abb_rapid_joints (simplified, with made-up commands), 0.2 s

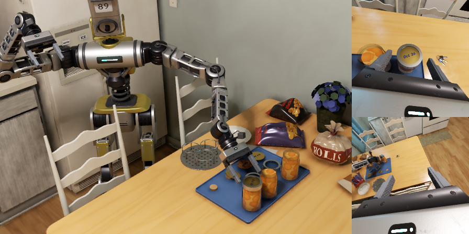R joints 92 51 -34 115 -87 91 25, 420 -163 591, 63 53 -57, 64 -77 0, 88. L joints 66 62 -91 66 27 -36 -99, 593 573 152, 66 47 -59, 56 -83 -3, 93. Torso joints 474. Base. Camera 1858 373 1148, -87 -4 -50, -2 100 -6
T_ROB_R: MoveAbsJ [92.2,51.5,-34.5,114.8,-87.2,91.0,25.3], v10, fine, tool0;
T_ROB_R: g_MoveTo 88.3;
T_ROB_L: MoveAbsJ [65.8,61.8,-90.8,65.7,26.6,-35.8,-99.0], v10, fine, tool0;
T_ROB_L: g_MoveTo 93.4;
Set_torso [473.5];
Set_base [0.0,0.0,0.0];

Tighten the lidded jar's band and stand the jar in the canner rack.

T_ROB_L: MoveAbsJ [57.0,59.9,-87.1,69.7,1.5,-44.7,-74.7], v200, fine, tool0;
T_ROB_L: g_MoveTo 96.4;
